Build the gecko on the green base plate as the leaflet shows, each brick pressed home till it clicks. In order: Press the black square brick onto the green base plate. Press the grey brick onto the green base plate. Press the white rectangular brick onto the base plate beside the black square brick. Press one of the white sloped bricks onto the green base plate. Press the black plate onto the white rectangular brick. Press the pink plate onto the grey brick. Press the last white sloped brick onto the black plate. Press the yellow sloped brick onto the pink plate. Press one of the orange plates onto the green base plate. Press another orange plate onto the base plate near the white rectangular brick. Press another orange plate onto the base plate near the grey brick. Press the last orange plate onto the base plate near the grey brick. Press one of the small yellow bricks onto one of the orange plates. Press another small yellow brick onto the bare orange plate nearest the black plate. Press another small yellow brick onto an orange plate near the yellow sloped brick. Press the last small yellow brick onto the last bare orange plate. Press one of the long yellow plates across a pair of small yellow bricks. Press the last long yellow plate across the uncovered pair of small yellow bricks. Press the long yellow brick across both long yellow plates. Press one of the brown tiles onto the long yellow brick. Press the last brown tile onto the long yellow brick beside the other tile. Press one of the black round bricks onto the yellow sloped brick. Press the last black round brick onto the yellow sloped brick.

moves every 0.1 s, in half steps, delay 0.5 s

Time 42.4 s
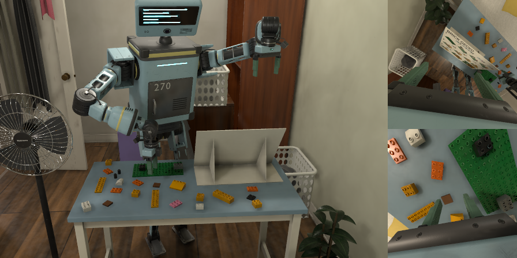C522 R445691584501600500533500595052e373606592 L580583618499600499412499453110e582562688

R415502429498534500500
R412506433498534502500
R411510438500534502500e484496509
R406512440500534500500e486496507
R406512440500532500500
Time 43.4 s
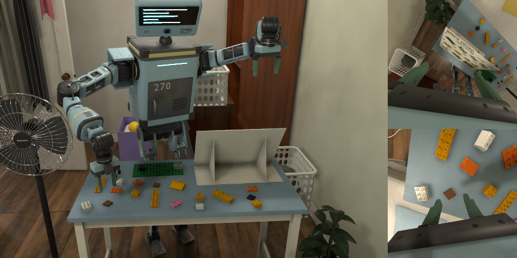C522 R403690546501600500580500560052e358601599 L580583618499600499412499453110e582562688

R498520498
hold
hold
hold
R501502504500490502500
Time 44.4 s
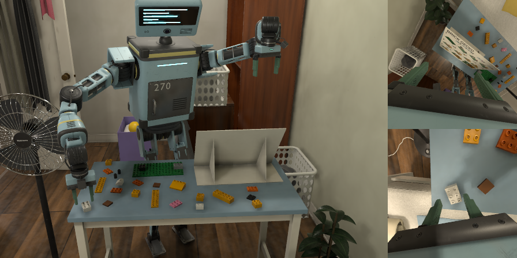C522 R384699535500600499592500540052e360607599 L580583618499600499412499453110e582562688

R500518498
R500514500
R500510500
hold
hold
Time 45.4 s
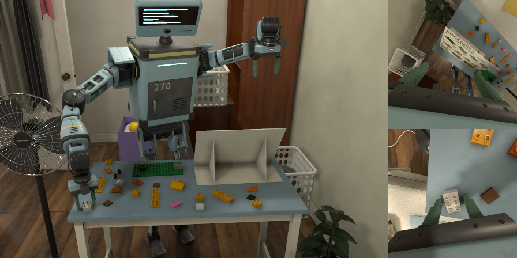C522 R385706536500600499588500548052e363611598 L580583618499600499412499453110e582562688

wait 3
R511482508500494500500e490480500
R524464521500486500500
R543462538500476500500
R559472551502468500500
R568476555502464500500
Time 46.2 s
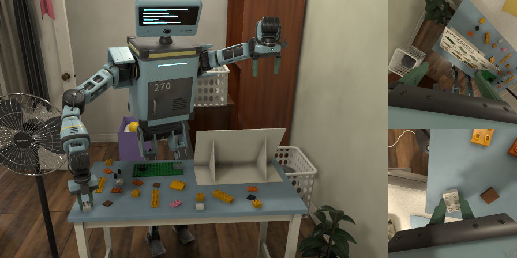C522 R385706536500600499588500548031e363611598 L580583618499600499412499453110e582562688

R568478555500462500500
R568478557500464500500
R568478557502464500500e503488496
R568476555502464500500e510488492
R570476556500464500500e512492490
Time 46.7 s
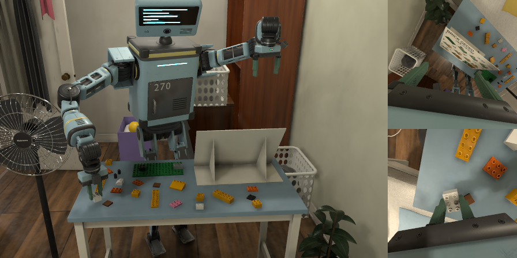C522 R397698546500600499574501567031e357604600 L580583618499600499412499453110e582562688

R570478558500464500500e515496489
R568478557502464500500
R566478557502464500500
R565480561500464500500
R560486566500464500500
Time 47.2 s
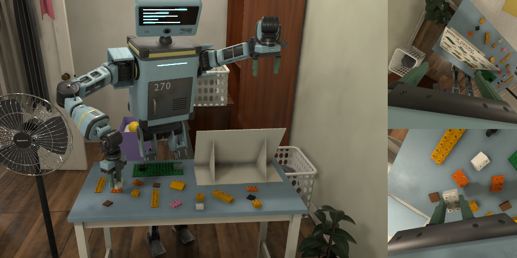C522 R416691561500600499547501588031e358601599 L580583618499600499412499453110e582562688

R555490571502464500500
R545498577502464500500e529504488
R538506584500466500500e527506489
R528514590500476498500e524514493
R516524597
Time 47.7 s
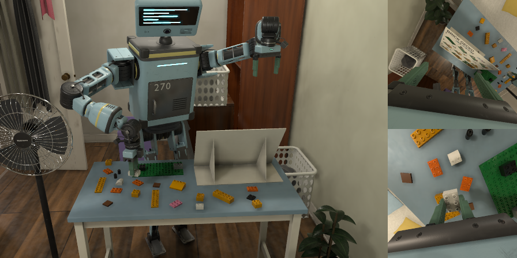C522 R434686578500600499515501599031e364602595 L580583618499600499412499453110e582562687

R510528598502496500500
R505530593
R502536576500500500500
R501542553
R501540527
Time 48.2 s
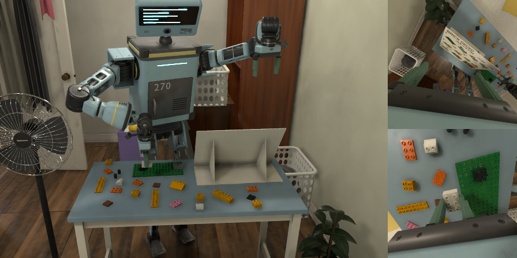C522 R443689601500600499491501600031e371606593 L581583618499600500412499453110e582562687

R500532508
R500518500
hold
R500500500
hold
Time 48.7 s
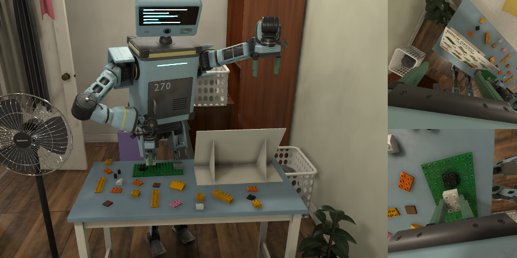C522 R443699618499600499490501600031e376615594 L580583618499600499412499453110e582562688

hold
R498502500
R496504499
R492508498
R492508498
R494510499
R498510500
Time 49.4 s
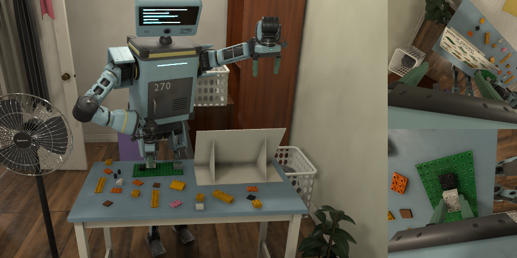C522 R443701618500600499490501600031e377616594 L580583618499600499412499453110e582562688

R500508500
R502508500
R502510500
R502514500
hold
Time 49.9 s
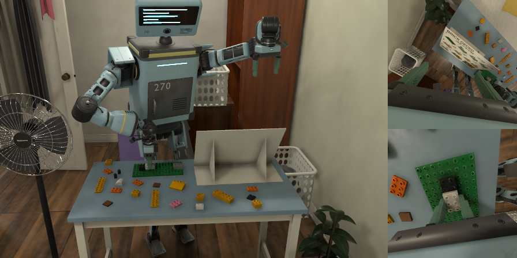C522 R442703618500600499490501600031e375617595 L580583618499600499412499453110e582562688

R500512500
hold
hold
R500514500
R502518500
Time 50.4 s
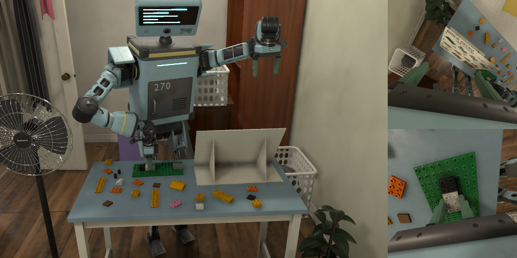C522 R442705618499600499490501600031e376618595 L580583619499600499412499453110e582562688

R502520500
R500518500e506504499
R500510500e502498498
R500502500e500498498
R500500500
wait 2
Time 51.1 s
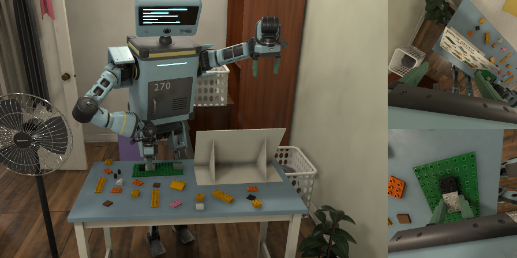C522 R442705618499600499490501600031e376618595 L580583619499600499412499453110e582562688

hold
R502500500500500498510
hold
hold
hold
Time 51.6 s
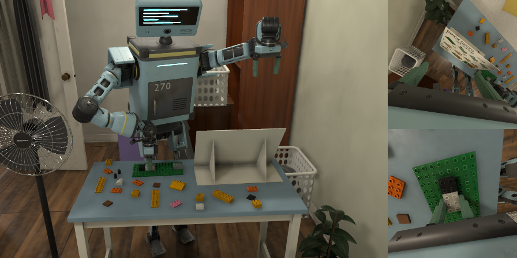C522 R442705618499600499490501600031e376617595 L580583618500600499412499453110e582562688

hold
hold
R500472500
R501444494
R507438465
R514448433
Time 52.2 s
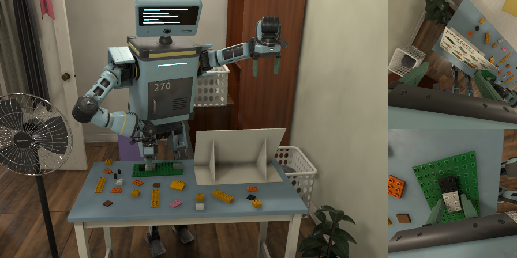C522 R442705618500600499490501600041e376617595 L580583618499600499412499453110e582562688

R518464412
R520478404e511470488
R523486401
R522494404
R517508420
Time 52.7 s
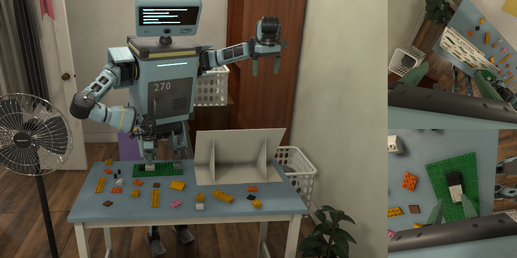C522 R444693611501600499490501600041e374610593 L580583619500600499412499453110e582562688

R513522439
R507528467
R504526489
R500518498
hold
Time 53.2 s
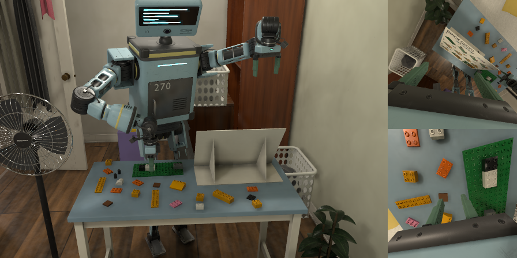C522 R449690586500600500490500600041e378606591 L580583618500600499412499453110e582562688

hold
hold
B501501500
B504505500
B509511500
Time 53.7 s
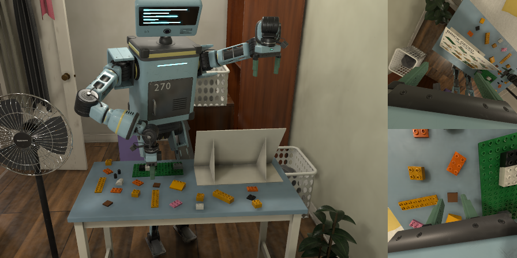C522 R450695581500600499490501600041e380608590 L580583618500600499412499453110e582562688

R502500500500500502500 B515517500
B519522500
R504500499 B523526500
B526530500
B529533500
B530534500
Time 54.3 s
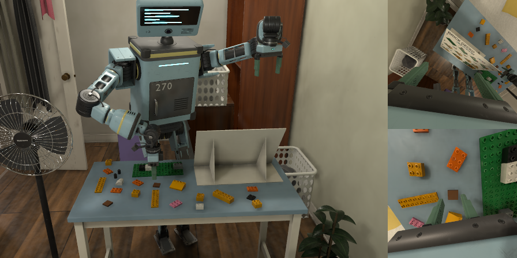C522 R455695580500600499490501600041e386608589 L585582617500600499412499453110e588562686

B531536500
B531536500
B531536500
B530534500
B528531500
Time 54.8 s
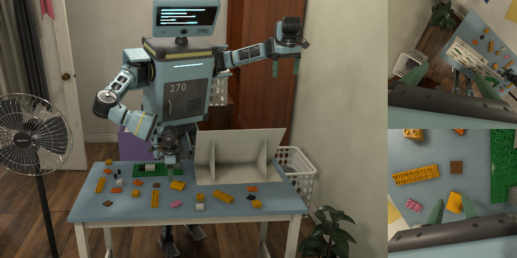C522 R477695575500600499490501600041e407608584 L607583612500600499412499453110e609562681

B525528500
B521524500
B517519500
B512514500
B507509500
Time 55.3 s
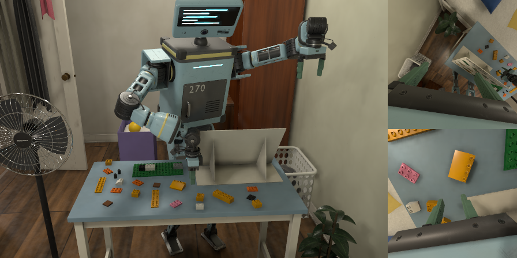C522 R501695569500600499490501600041e431608579 L632583606499600499412499453110e633562676

hold
hold
hold
hold
hold
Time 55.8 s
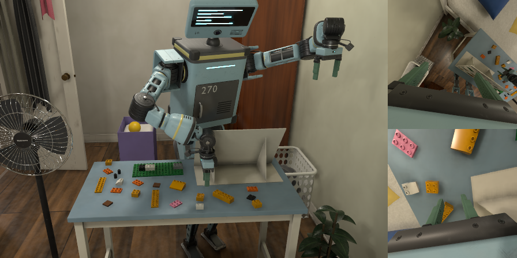C522 R513695566500600499490501600041e443608576 L644583603499600499412499453110e645562673

hold
hold
hold
R497488487500528500511
R492478472500558500500
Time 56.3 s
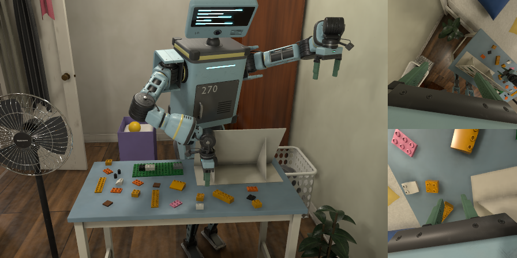C522 R513695567500600499490501600041e443608576 L643583604499600499412499453110e645562673

R488480459500570500500
R487490454500570500500
R487496454500570500500e496498499
R487498452500570500500e498498500
R486502452500570500500e500502500
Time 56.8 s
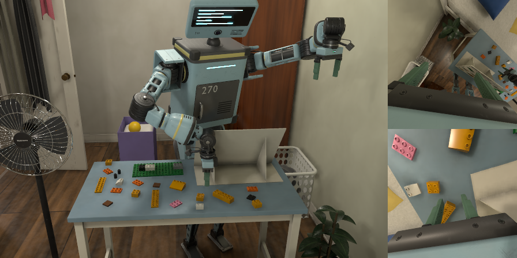C522 R512693564500600499511501599052e442608576 L643583604499600499412499453110e645562673

R487502452498570500500e502502502
R487506454498570500500e504506501
R487508454498570500500e506506499
R486518458500568500500
R490520461500564500500
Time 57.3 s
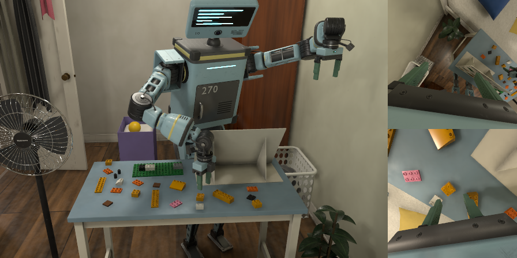C522 R509691551500600500570500572052e441608576 L643583604500600499412499453110e645562673

R493526476500546500500
R498528489498524500500
R500518498498510500500
R500506500
hold
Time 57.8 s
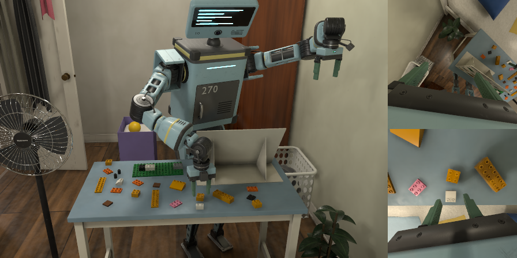C522 R505695539500600500599500516052e444611576 L643583604500600499412499453110e645562673

hold
R498512502500502500500
R498522502500504500500
R500526502500504500500
R500524500
R500520500
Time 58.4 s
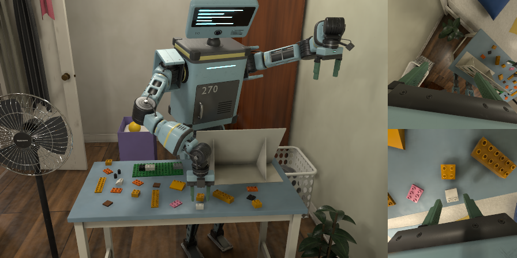C522 R505698538500600499600500504052e445613576 L643583604499600499412499453110e645562673

R500516500
hold
R500504500
R500502500
R500502500500500500460
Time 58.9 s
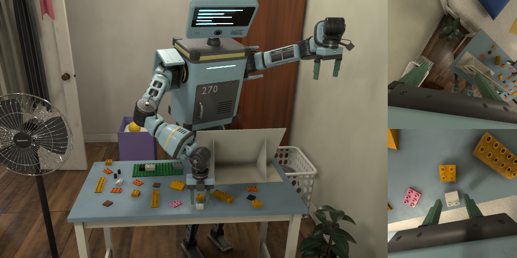C522 R505704538500600499600500501052e446615577 L643583604499600499412499453110e645562673

R500500500500500500460
R500500500500500500460
R500500500500500500469
hold
hold
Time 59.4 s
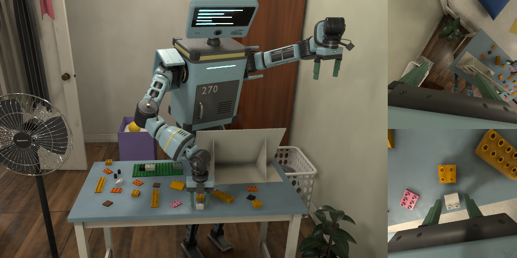C522 R505706538500600499600500501051e447617577 L643583604499600499412499453110e645562673

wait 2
R497470504500494500500
R490442510500484500500e468462497
R465428529500470500500
R439438557502458500500
R417460576502450500500
R409480585502448500500
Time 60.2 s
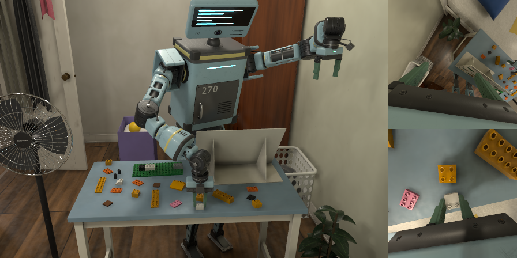C522 R505706539500600500600500502031e446616577 L643583604499600499412499453110e645562673

R405494591502450500500
R405498591502450500500
R405500591502450500500
R405502591502450500500
R406502589500450500500
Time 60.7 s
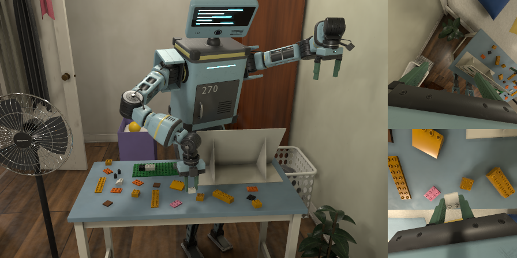C522 R490690551500600499593500536031e423605584 L643583604499600499412499453110e645562673

R406500589500448500500
R405500591502450500500
R408500589502450500500e447450589
R406500589500450500500e453446596
R408500587500450498500e464442595
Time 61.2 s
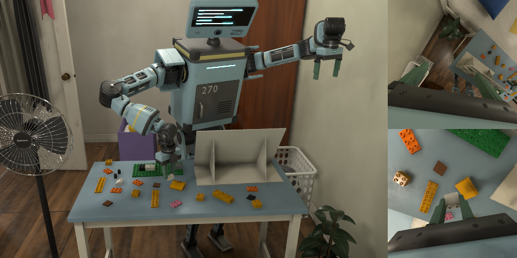C522 R465690575500600499567501575031e400597603 L643583604499600499412499453110e645562673

R411504585502452500500e477440579
R416512580500454500500e490448559
R436530560500462500500e497474526
R459542538500472500500
R480544518502484502500
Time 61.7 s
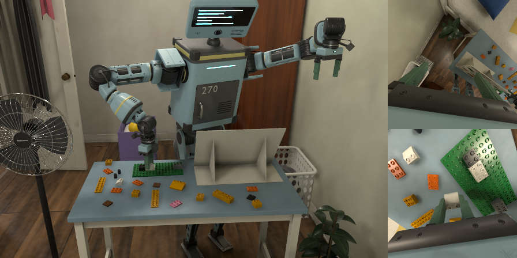C522 R439690599500600499525501597031e386582627 L643583604499600499412499453110e645562673

R493534505
R500520500
hold
hold
hold
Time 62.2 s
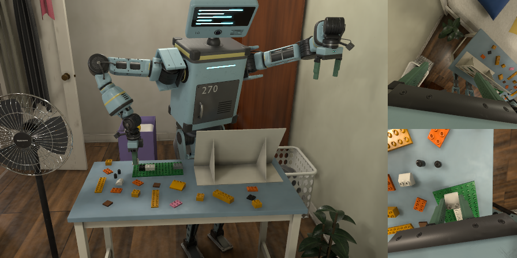C522 R423696615501600499492501600031e385576634 L643583604499600499412499453110e645562673

R502502498
R504504499
R506506499
R506508499
R504510501
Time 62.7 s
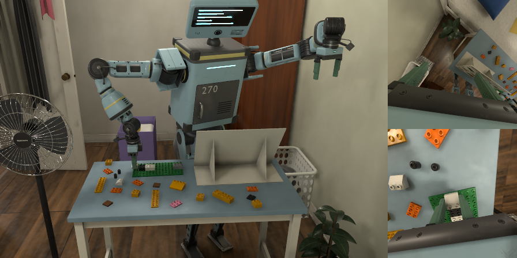C522 R422701616500600499489501599031e386580630 L643583604499600499412499453110e645562673

R502510500
R500508500498500498500
R500508500
R500510500500500500500
R500512500
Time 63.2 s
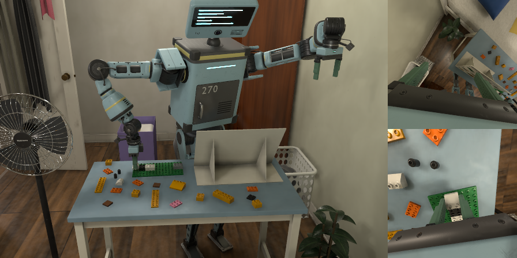C522 R423703616500600499490500599031e386582628 L643583604499600499412499453110e645562673

hold
hold
hold
R500510500
R500514500
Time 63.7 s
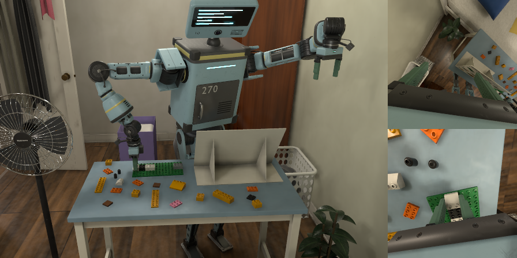C522 R423705616500600499490501599031e386583627 L644583604499600499412499453110e645562673

hold
Re506508483
R500508500
R500502500
R500500500
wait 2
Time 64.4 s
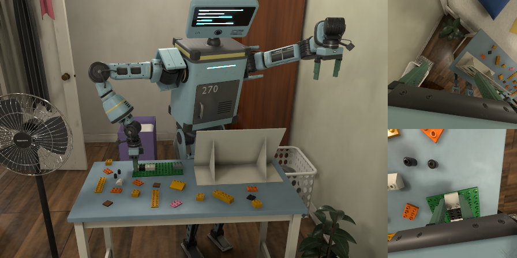C522 R423705616500600499490501599031e387583626 L644583604499600499412499453110e645562673

hold
R500500500500500500510
hold
hold
hold
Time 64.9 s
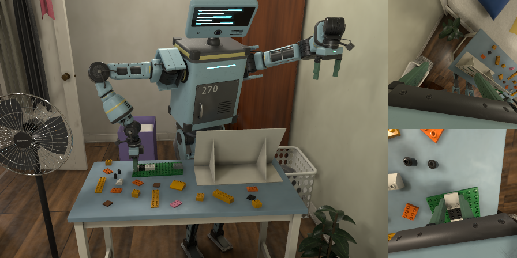C522 R423705616500600499490501599031e387583626 L643583604499600499412499453110e645562673

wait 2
R500472500
R505444497
R528436481
R555446462
R574470448
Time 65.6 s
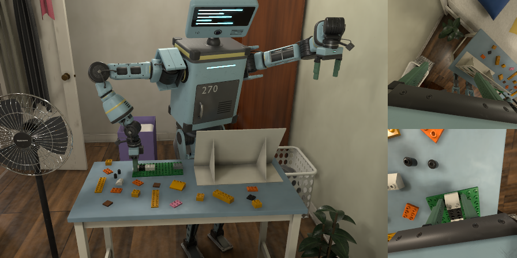C522 R423705616500600499490501599041e387583626 L643583604499600499412499453110e645562673

R584492440500498500511
R586506438500492500500
R586510438500488500500
R588510439500484500500
R588512441500480500500
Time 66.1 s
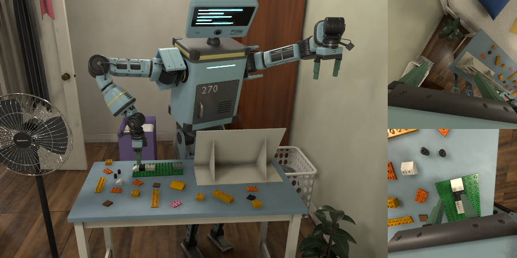C522 R434692609500600499490501599041e386578628 L643583604499600499412499453110e645562673

R586512440500480500500
R586512438500480500500
R588510443500480500500
R589510445498480500500e570538437
R591508447498480500500
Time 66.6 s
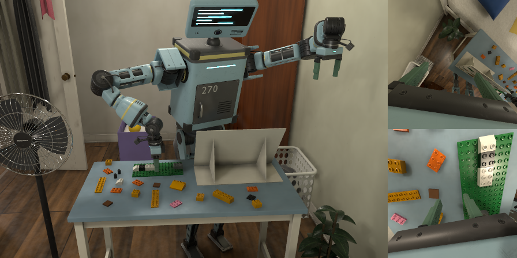C522 R457694592500600499478501597052e396595608 L643583604500600499412499453110e645562673

R594506450500480500500
R599504457500480500500
R600502462500480500500
R601500468500480500500
R602498472498480498500
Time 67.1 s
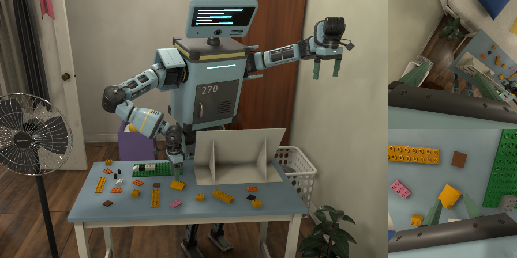C522 R481696577500600499460501592052e414607591 L643583604500600499412499453110e645562673

R603496475498480498500
R603496475498480500500e598508473
R603496477500480500500
R603496477500480500500
R605496477498480500500
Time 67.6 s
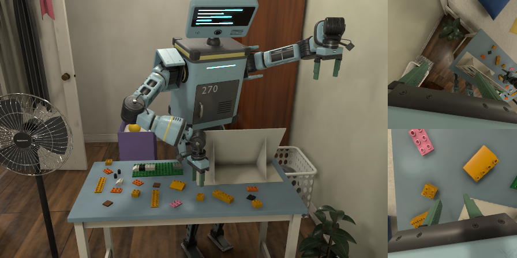C522 R506697568500600500445500584052e432613581 L643583604500600499412499453110e645562673

R603496477498480500500
R603496477500480500500
R601498478500482500500
R586508481498484500500
R566518485498486500500
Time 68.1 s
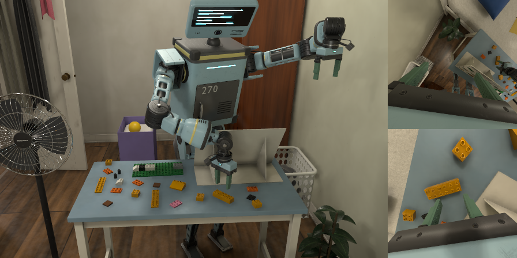C522 R536696561501600500429501570052e464617575 L643583604500600499412499453110e645562673

R537526489498492498500
R513528495498496498500
R500520498
hold
hold
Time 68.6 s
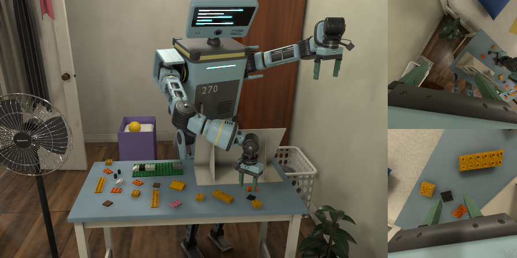C522 R561697556500600500418500558052e491619581 L644583604499600499412499453110e645562673

hold
R498510500
R498520502
R500524502500502500500
R500522502
R500518500
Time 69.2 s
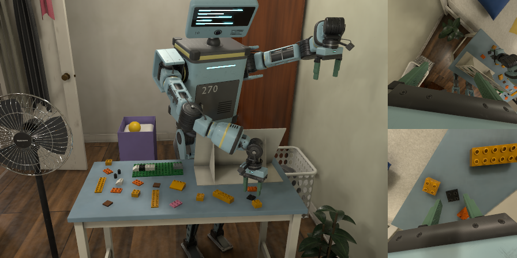C522 R563701555501600500417501556052e494621583 L643583604500600499412499453110e645562673

R500514500
R500508500
R500504500
R500502500
hold
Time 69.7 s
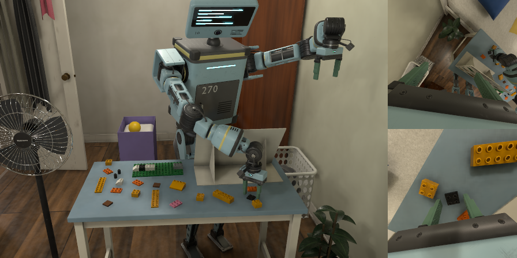C522 R562706556501600500418501557052e496624585 L643583604499600499412499453110e645562673

R500500500500500500460
R500500500500500500460
R500500500500500500460
R500500500500500500469
hold
